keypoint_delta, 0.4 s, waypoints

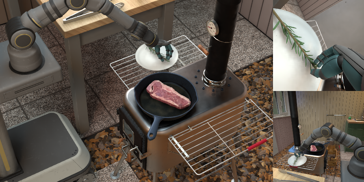R 139 1396 1544, 21 94 -25, 82 -4 57, 15, tips 12 26 104, 18 54 105, 3 52 105. Camera 1427, 0 72 69, 100 -1 0

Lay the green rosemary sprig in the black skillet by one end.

R500416488512499508488500492t501511497i500493498m500497499
